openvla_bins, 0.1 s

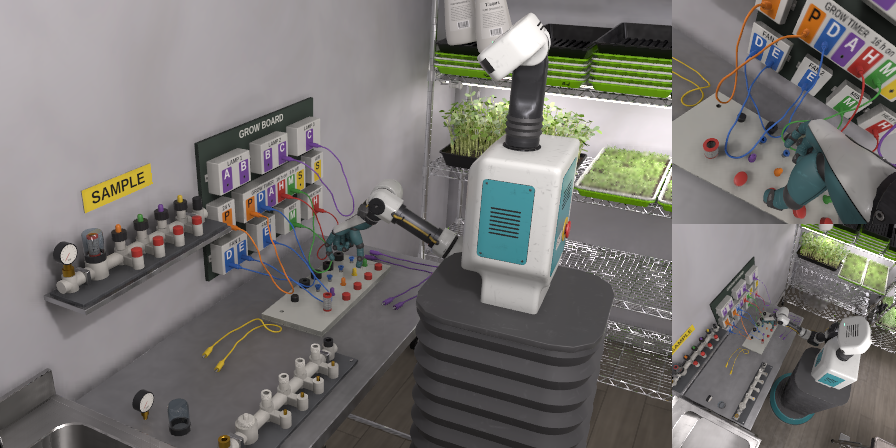R 23 97 1931, -5 96 26, -88 -17 44, 46, tips 16 3 124, 15 85 121, 6 44 75, -10 41 66, -21 39 59. Base. Camera 975, 0 -92 -40

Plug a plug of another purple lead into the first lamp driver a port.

143 129 131 120 133 139 110 128 130 126 128 128 128 128 128 128 128 128 128 128 128 128 128 128 128
